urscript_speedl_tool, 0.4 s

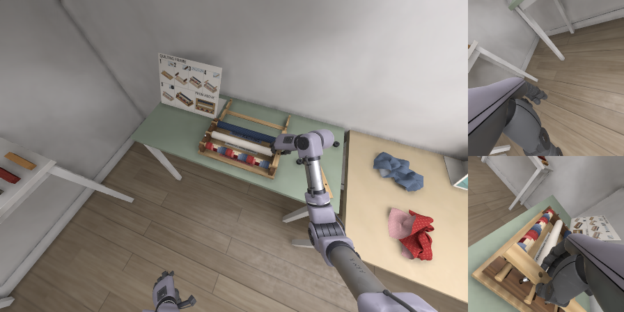R 218 659 375, 8 98 19, -93 1 36, 18, tips 15 31 124, 22 64 125, 5 64 125, -12 42 56, -28 39 51. L -250 844 -181, -1 97 -26, 58 -20 -79, 96, tips 15 12 123, 26 -105 124, 5 -106 125, -16 -106 122, -40 -102 103. Base. Camera 1597, 0 88 47, 100 0 0

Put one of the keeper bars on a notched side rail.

speedl(in_tool([0.006, 0.000, 0.022, 0.00, 0.00, 0.00]), a=5) # right
rq_move(246) # right
set_thumb([0.000, 0.000, 0.000]) # right
set_index([0.000, 0.000, 0.000]) # right
set_middle([0.000, 0.000, 0.000]) # right
set_ring([0.000, 0.000, 0.000]) # right
set_little([0.000, 0.000, 0.000]) # right
speedl(in_tool([0.000, 0.000, 0.000, 0.00, 0.00, 0.00]), a=5) # left
rq_move(0) # left
set_thumb([0.000, 0.000, 0.000]) # left
set_index([0.000, 0.000, 0.000]) # left
set_middle([0.000, 0.000, 0.000]) # left
set_ring([0.000, 0.000, 0.000]) # left
set_little([0.000, 0.000, 0.000]) # left
set_base([-0.001, 0.000, 0.000])
